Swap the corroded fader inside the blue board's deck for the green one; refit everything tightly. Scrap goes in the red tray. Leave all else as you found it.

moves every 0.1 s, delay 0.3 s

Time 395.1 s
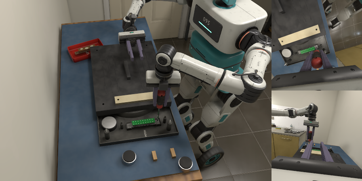C548 R501699478517506402401500483032e513691616 L525717426499600500598501478032e594662399

L501502499500561499500
L501502499500561499500
L501502499500556500500e499502500
L501502499500536500500
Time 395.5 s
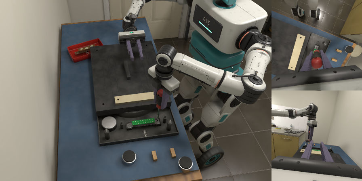C548 R501699478517506402401500483032e513691616 L525717426500600500544500410032e594663399

hold
hold
hold
L500498500
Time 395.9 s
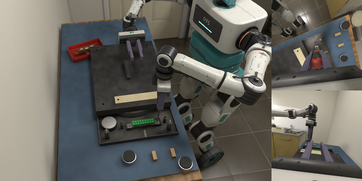C548 R501699478517506402401500483032e513691616 L525717426499600500492500400032e595663398

L500495500500497499500
L500494500500476499500
L500497501500453500500
L500500501500443500500e500494501
L500500501500441500500
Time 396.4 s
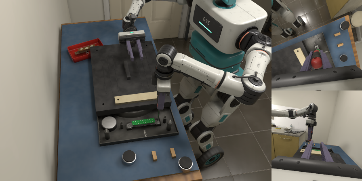C548 R501699478517506402401500483032e513691616 L525716426500600500507500400032e594663399

L499499501500440500500
L500500501500440500500
L500500501500440500500
L499500501500441500500
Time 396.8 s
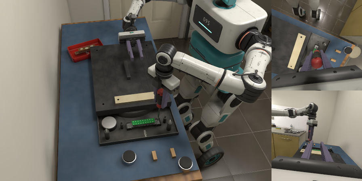C548 R501699478517506402401500483032e513692616 L525716426500600500581500441032e594661399

L499500500500441500500e500494501
L499500500500440500500
L499499500500440501500
L499500500500440501500
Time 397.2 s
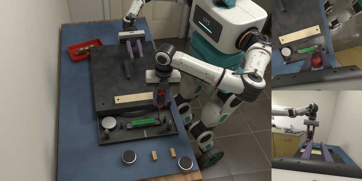C548 R501699478517506402401500483032e513691616 L525716426501600500597499526032e594659399

L499500499500440500500
L499499499500441500500e499493502
L499499499500441500500
L500499499500440500500
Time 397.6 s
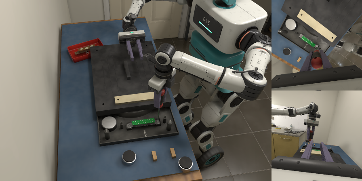C548 R501699478517506402401500483032e513691616 L525716426500600500540500592032e594658400

L500500499500440500500
L500500499500441500500
L501500499500441500500
L501500499500440500500e502492501
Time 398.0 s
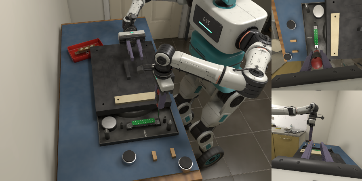C548 R501699478517506402401500483032e513691616 L524716426500600500454500589032e594656400

L501500499500440500500
L501500500500444500500
L501504500500465499500
L500506500500492499500
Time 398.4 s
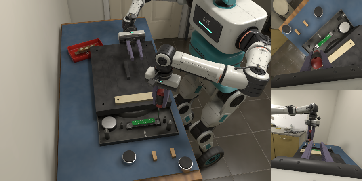C548 R501699478517506402401500483032e513691616 L525716425500600500402500520032e595654400

L499505500500523500500
L500503501500547500500
L500502501500558500500
L500502501500560499500
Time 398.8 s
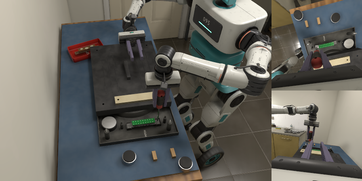C548 R501699478517506402401500483032e513691616 L525717425500600500400500504032e595654400

L500502501500560499500e499503500
L500502501500561499500
L501502501500561499500
L501502500501561499500
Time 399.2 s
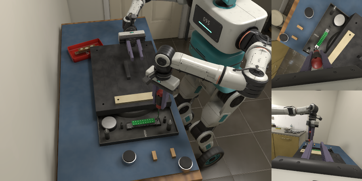C548 R501699478517506402401500483032e513691616 L524717426500600500438500579032e594656400

L501502500501560499500
L501502501500560499500e501503499
L502502501500561500500
L502502500500561499500
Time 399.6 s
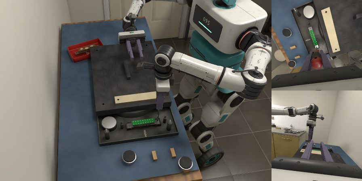C548 R501699478517506402401500483032e513691616 L524717426500600500523500597032e594658400

L502502500500560499500
L502502500500560499500
L502502499500561499500e499502500
L501502499500561499500
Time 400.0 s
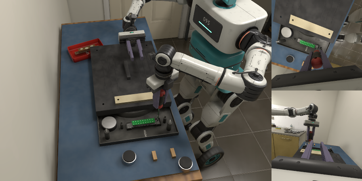C548 R501699478517506402401500483032e513691616 L525717426500600499590501543032e594660399

L501502499500560499500
L501502499500560499500
L501502499500561499500
L501502499500561500500e501503499
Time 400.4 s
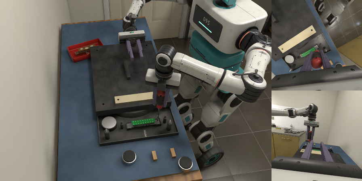C548 R501699478517506402401500483032e513691616 L525717426500600500590500457032e594661399

L501502499500560500500
L501502499500556499500
L500498499500536499500
L500495500500510499500
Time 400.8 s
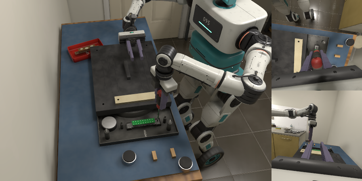C548 R501699478517506402401500483032e513691616 L525717426499600500523500403032e595663398

L501494500500478500500
L500497501499453500500e501492501
L500500501500443500500
L499500501500441500500
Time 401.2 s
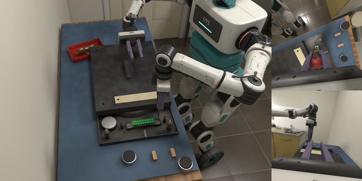C548 R501699478517506402401500483032e513691616 L525716426500600500507500400032e594663399

L500500501500440500500
L500500501500440500500
L500500501500441500500
L499499500500441500500e500494501
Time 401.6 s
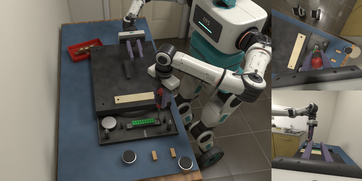C548 R501699478517506402401500483032e513691616 L525716426500600499581499441032e594661399

L499499500500440501500
L499499500500440501500
L499500500500441500500
L499500499500441500500
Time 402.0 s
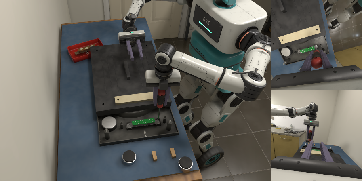C548 R501699478517506402401500483032e513691616 L525716426500600500597500526032e594659399

L499500499500440500500e501494501
L499500499500440500500
L499499500500440500500
L500500499499440500500
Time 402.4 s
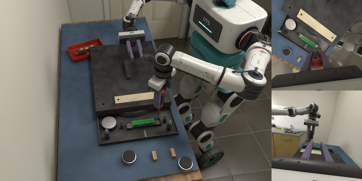C548 R501699478517506402401500483032e513691616 L525716426501600500540500591032e594657400

L500499499499441500500
L500500499500441500500e502493501
L500500499500440500500
L501499499500440500500
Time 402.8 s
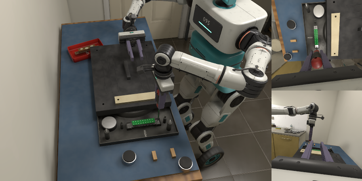C548 R501699478517506402401500483032e513691616 L524716426501600500454501589032e594656400

L501499500500441500500
L501501500500445500500
L501504500500465500500
L500506500500487500500
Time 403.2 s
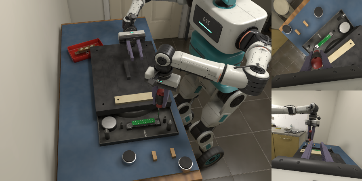C548 R501699478517506402401500483032e513691616 L525716425500600500402500520032e595653400

L500505500
hold
L501502500
hold
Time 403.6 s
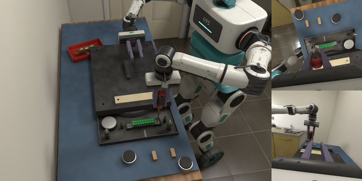C548 R501699478517506402401500483032e513691616 L525717425500600500401500489032e595654400

L501502500500504500500
L500502500500525500500
L500502500500548499500
L499502500500558499500e496503501
L500502501500560499500
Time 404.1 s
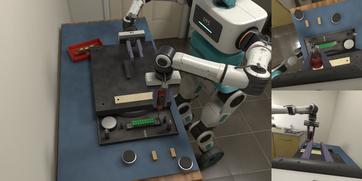C548 R501699478517506402401500483032e513692616 L525717425500600500400500495032e596654400

L500502501500560500500
L500502501500561500500
L501502501500561499500
L501502501500561499500e499502500
